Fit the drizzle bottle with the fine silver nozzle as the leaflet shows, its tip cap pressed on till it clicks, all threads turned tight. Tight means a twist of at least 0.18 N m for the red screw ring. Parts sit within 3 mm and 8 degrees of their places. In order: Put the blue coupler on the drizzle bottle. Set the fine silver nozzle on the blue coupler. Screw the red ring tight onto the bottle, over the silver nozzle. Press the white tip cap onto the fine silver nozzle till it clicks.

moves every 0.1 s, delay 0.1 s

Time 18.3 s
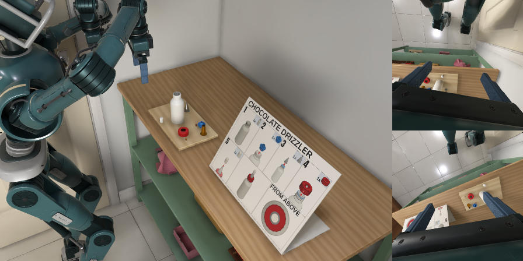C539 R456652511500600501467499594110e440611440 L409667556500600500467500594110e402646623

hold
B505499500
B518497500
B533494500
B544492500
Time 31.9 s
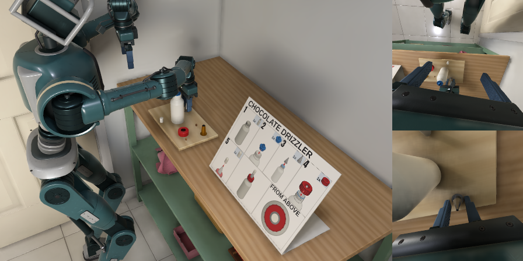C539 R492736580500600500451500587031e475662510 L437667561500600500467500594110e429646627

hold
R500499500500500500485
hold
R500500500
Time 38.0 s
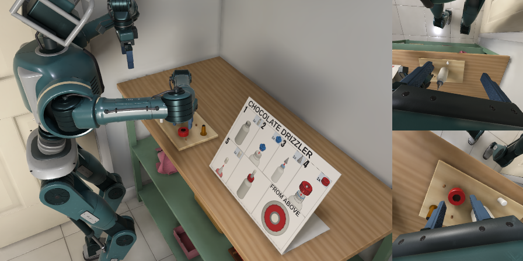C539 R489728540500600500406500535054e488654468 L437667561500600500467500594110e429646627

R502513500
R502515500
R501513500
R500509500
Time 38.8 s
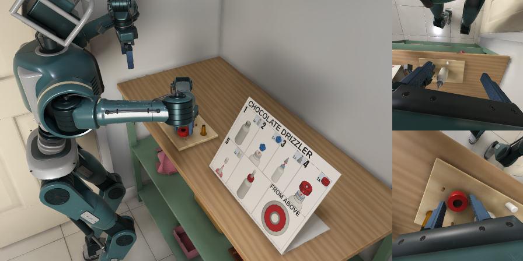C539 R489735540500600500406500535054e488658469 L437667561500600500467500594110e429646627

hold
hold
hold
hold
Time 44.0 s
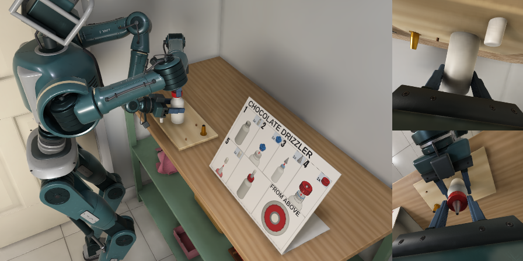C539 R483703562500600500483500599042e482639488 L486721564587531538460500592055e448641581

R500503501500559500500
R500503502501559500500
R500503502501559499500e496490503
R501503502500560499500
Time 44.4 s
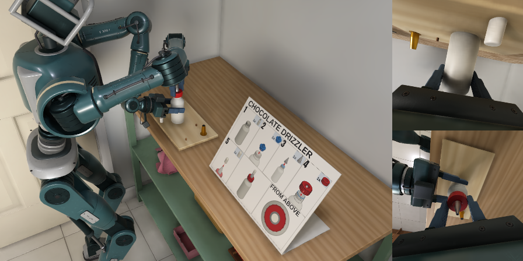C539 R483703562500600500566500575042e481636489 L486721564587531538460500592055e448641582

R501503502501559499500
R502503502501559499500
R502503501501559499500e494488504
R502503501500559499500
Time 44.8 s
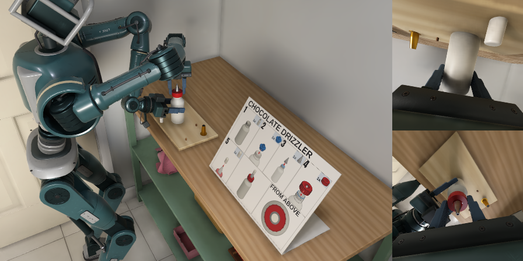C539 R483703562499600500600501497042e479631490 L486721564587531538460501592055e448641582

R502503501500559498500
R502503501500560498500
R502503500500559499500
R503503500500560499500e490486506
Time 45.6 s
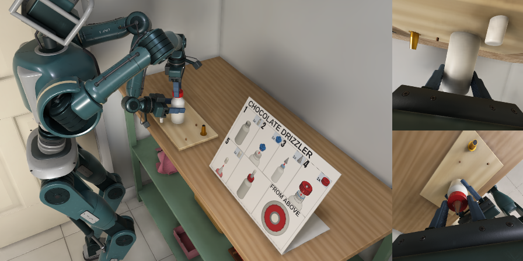C539 R483703562499600500477499403042e472620495 L486721564587531538460499592055e448641581

R502502499501558499500
R502502499500555499500e493493505
R502502499500547499500
R503502499500528499500
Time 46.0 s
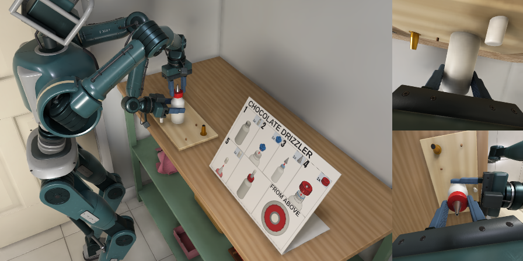C539 R482704562499600500412499452042e468616497 L486721564587530538460499592054e448641581

R503501499500510499500
hold
hold
R502501499500501499510
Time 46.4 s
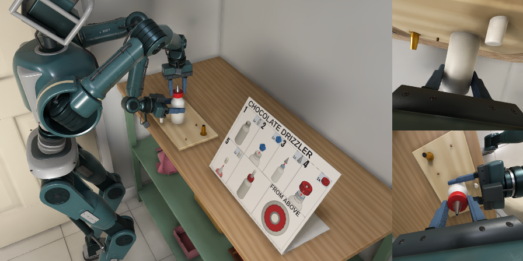C539 R482704562499600500406499466042e467615498 L486721564587530538460499592054e448641581

R502501499500501499509
R501501500500500499500
hold
R500500501500491500500
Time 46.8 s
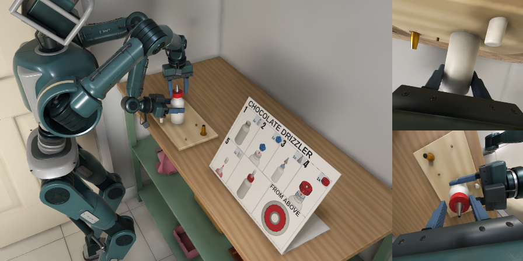C539 R483704562500600500406500467051e467615498 L486721564587530538460500592054e448641581

R500500501500475500500
R500500500500459500500
R500500500500449500500
R499500500499444501500
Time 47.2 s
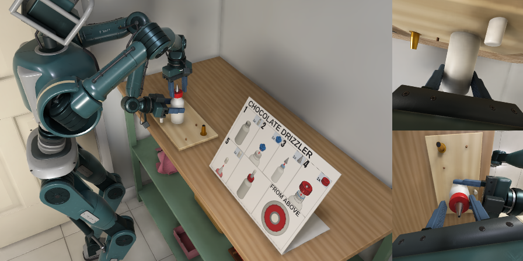C539 R483704562500600500429500429051e469617496 L486721564587530538460500592054e448641581

R500500501499441501500
R500501501500441500500
R500501501500441500500
R499500501500442501500
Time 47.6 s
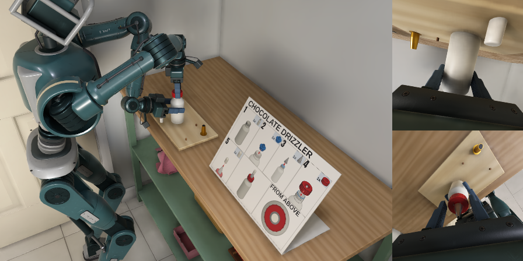C539 R483704562500600500511500401051e475623493 L486721564587530538460500592054e448641581

R499500501500442501500
R499500500500442500500e505509497
R499500500500441500500
R499500501500442501500
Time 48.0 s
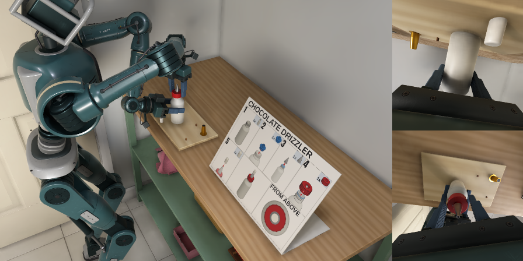C539 R483704562501600500583500445051e478629491 L486721564587530538460500592054e448641581

R499500501500442501500
R499500500500441500500
R499500500500441500500e503507499
R499500500499441501500
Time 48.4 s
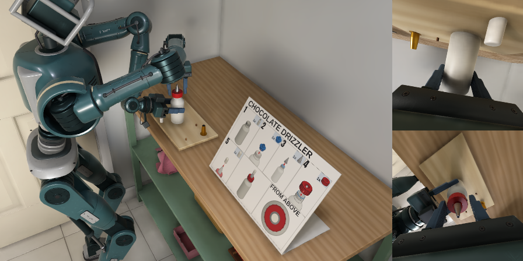C539 R483704563500600500592500540051e481634490 L486721564587531538460500592054e448641581

R500500500499442500500
R500501500500441501500
R499500499500441501500
R499500500500441501500e502506498
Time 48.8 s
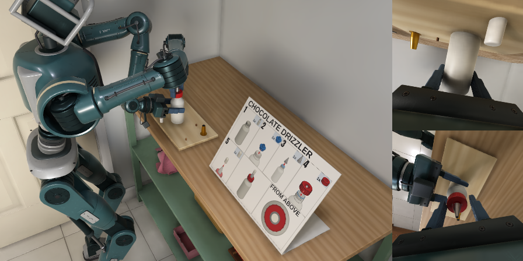C539 R483704562500600500537500593051e482638489 L486721564587531538460500592054e448641581

R500500500500442500500
R500500500500442500500
R500500499500442501500
R501500499500446501500
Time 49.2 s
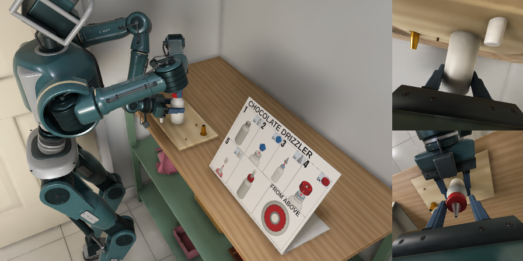C539 R483704562500600500452500588051e483641488 L486721564587530538460500592054e448641581

R501500500500453500500
R500500500500467500486e500500501
R499501500500485500500
R500500500
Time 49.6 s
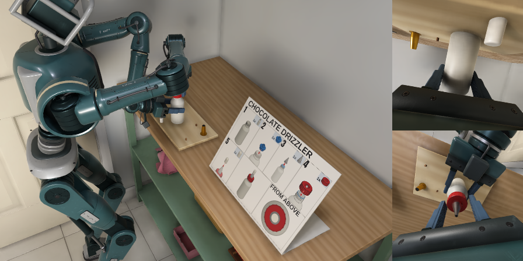C539 R483704562500600500411500546047e484643488 L486721564587531538460500592054e448641581

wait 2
R500500501500500500493
R500500501500507500504
R499500501500519500500
R499500500500533500500
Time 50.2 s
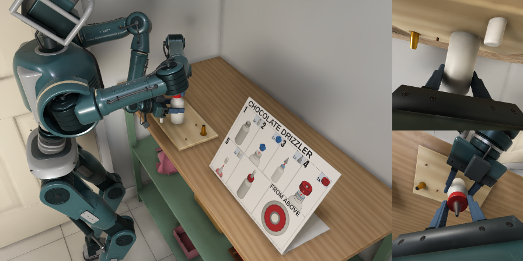C539 R483704562500600500412500548042e483643488 L485721564587531538460500592054e448641581

R499500501500547500500
R499500501500555500500
R500501501501558500500
R500501501501559499500e498492500
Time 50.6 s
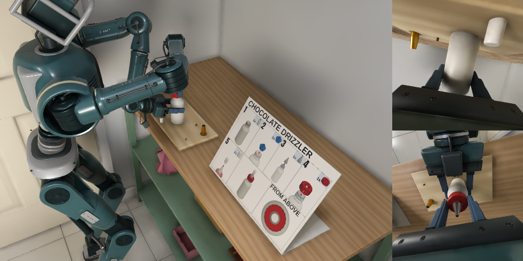C539 R483704562500600499460501591042e483641489 L485721564587530538460500592054e448641581

R500501501501559499500
R500501502501558499500
R500501502501559500500e496489502
R501501502501558499500
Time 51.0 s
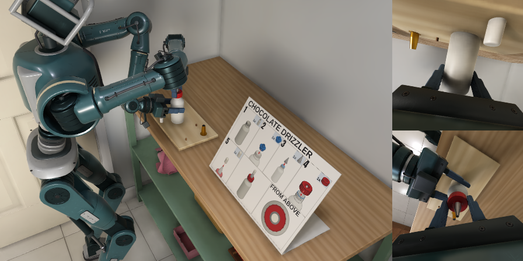C539 R483704562500600499545501589042e482638489 L485721564587530538460500592054e448641581

R501501502501558499500
R501501501501558498500
R502501501501558498500
R502501501501559498500
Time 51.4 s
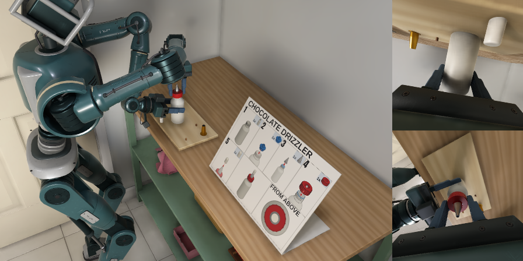C539 R483704562499600499598501521042e480634490 L486721564587530538460500592054e448641582

R502501501501559498500
R502501500500558498500e493486504
R503501500500559499500
R503501500500559499500
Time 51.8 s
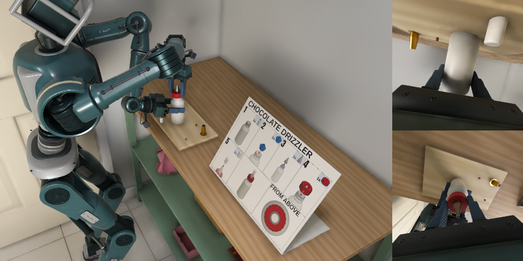C539 R483704562499600500578501438042e478629491 L486721564587531538460500592054e448641582

R503501500500558498500
R502501500500558498500
R502501499500558499500
R502501499500558499500e488485507
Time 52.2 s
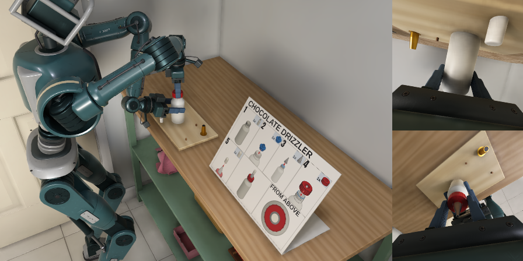C539 R483704562500600500501500400042e475624493 L486721564587531538460500592054e448641582

R502501499500559499500
R502500499500558499500
R503500499500559499500
R503500499500553498500
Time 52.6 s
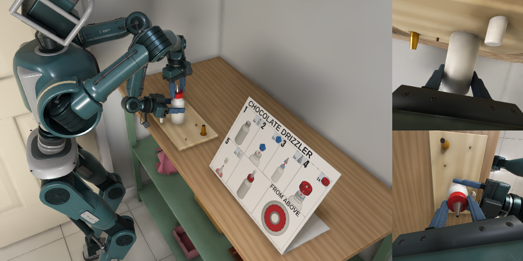C539 R482705562499600500424499435042e470618496 L486721564587530538460499592054e448641581

R503500500500541498500
R503500500501526498500
R503500500501511498500
hold
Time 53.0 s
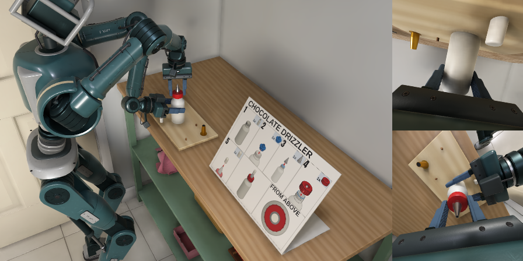C539 R482705562499600500400499492042e466615499 L486721564587531538460500592054e448641581

R503500499500500499500
hold
hold
R502500499500500498510
R502500500500500498509
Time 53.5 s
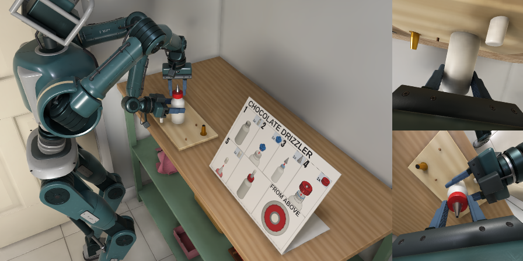C539 R482705562499600500400499494042e466614499 L486721564587531538460500592054e448641581

R502500500
hold
R500500500499493500500
R500500500499481500500
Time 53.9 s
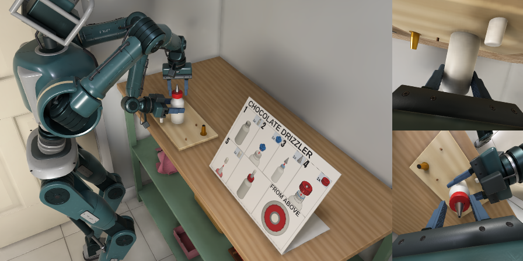C539 R483705562500600500400500490051e466614499 L486721564587530538460500592054e448641581

R500500500500467501500
R500500500500453501500
R500501500500446500500
R500501500500443500500
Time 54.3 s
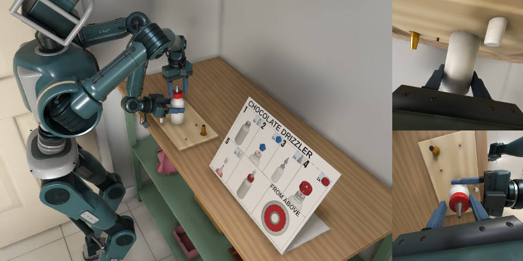C539 R483705562500600500420500441051e469617496 L486721564587530538460500592054e448641581

R500500501499441500500
R500500501499442501500
R500501501500443501500e508511496
R499501501500442501500
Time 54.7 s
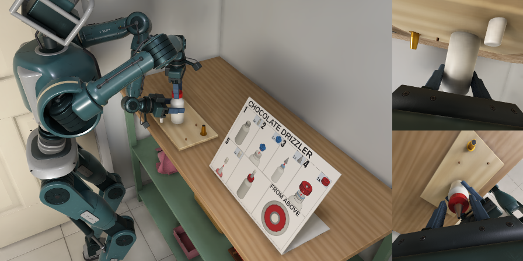C539 R483705562500600500495500400051e475624493 L486721564587531538460500592054e448641581

R499500500500449500500
R500500500500460500500
R500500500500475500486
R500500501500489500500
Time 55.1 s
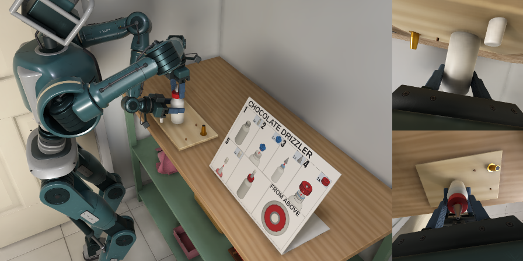C539 R483705562500600500559500419050e477628492 L486721564587531538460500592054e448641581

hold
hold
R500500500500507500500
R500500499500518500493
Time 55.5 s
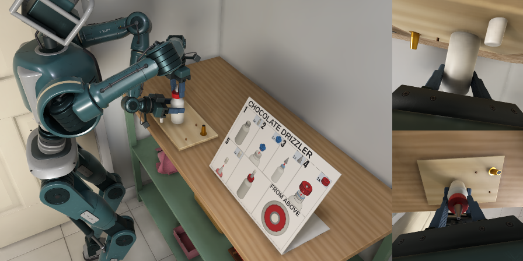C539 R483705563500600500560500420042e478628492 L486721564587531538460500592054e448641581

R500500499500531500504
R500501500500545500500
R500501500500553499500
R500501500500555499500
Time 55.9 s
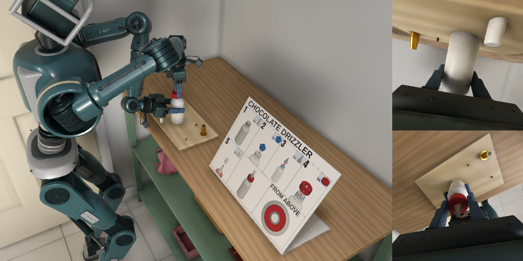C539 R483705562500600500512500401042e476626492 L486721564587530538460500592054e448641581

R500501500501555500500e490486506
R501501500501555499500
R501501501501548499500
R501501501501539499500
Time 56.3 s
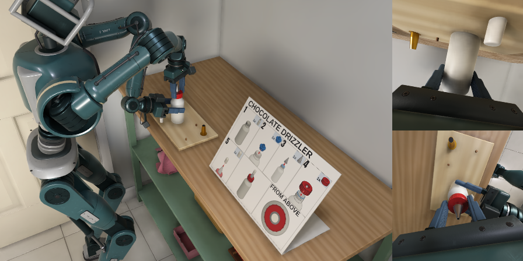C539 R483705562500600499437499423042e472620495 L486721564587531538460500592055e448641581

R501501501501525499500
R501500501501512500500
hold
hold
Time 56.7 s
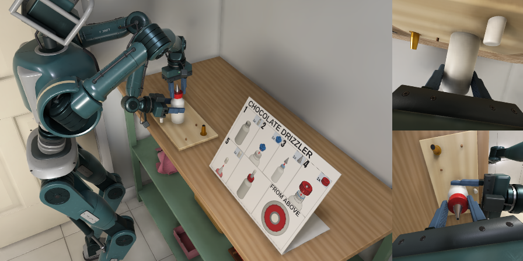C539 R483705562500600500417499445042e470618496 L486721564588531537461500592054e448640582

R502500501501501499512 L499500499500499500522
hold
hold
R500500500
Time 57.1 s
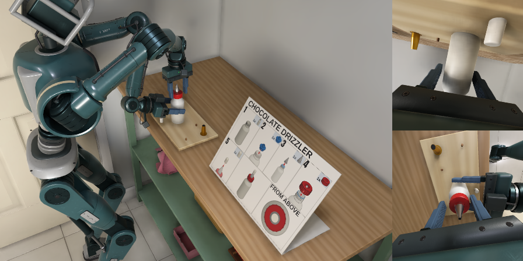C539 R483705562500600500416500445054e470618496 L485721564587531537461500592071e448641581

hold
hold
L494498498
L484495493
L472490488499500501500
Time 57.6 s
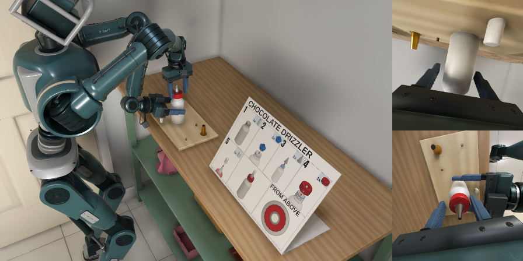C539 R483705562500600500416501445054e470618496 L484721564587531538460500592076e448641581

L463485484499500502500
L459479485497500507500
L460473489494500515500
L464467496490500524500e479461550
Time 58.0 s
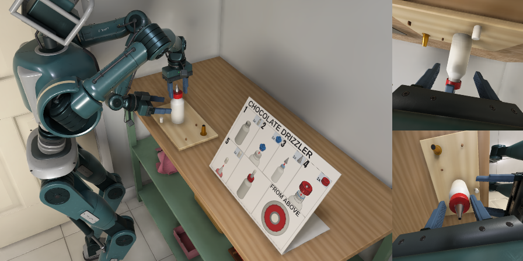C539 R483705562500600500416501445054e470618496 L469715557586536537461500592076e447637579

L468464501487501532500e463458576
L471461503485502536500e449465585
L473459504484502538500e443480579
L473456504484502538500e449495564
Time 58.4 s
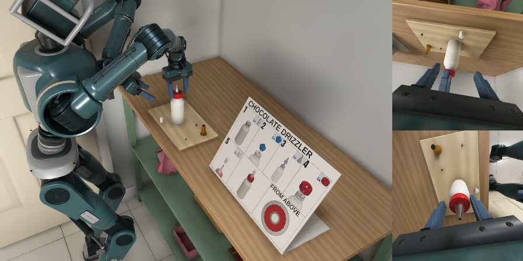C539 R483705562500600500416501445054e470618496 L455699557561575526462499593076e433621607

L474455503485502535500
L475455503487502531500
L478457504490502523500
L482463504494501515500
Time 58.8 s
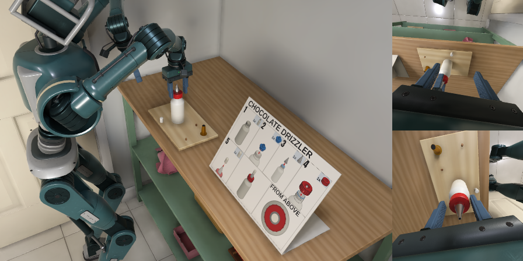C539 R483705562500600500416501445054e470617496 L443680559515599506466500594076e416621628

L488473504497500508500
R500494500 L493483503
R500483501 L497492501500500501500
R497471500499499500472 L500498500
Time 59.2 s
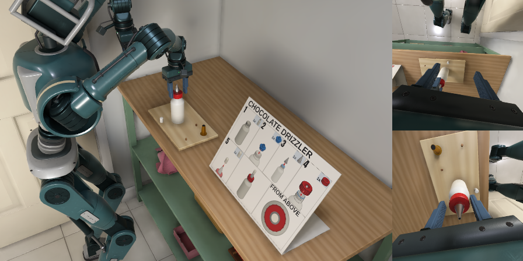C539 R483704562500600500416501445054e470617496 L437668561500600500467500594076e411620631

R490463499499496500500 L501500500
R478467497497485498500
R464485495495469495500
R462509495494461494500
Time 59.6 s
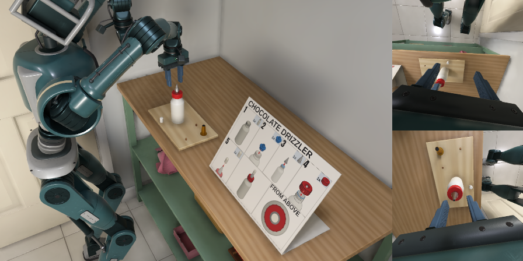C539 R478690562502600498423501437037e466610493 L437667561500600500467500594076e411620631

R475531496495465494500
R489546498497476496500
R496553499498488499500
R499550500500497500500
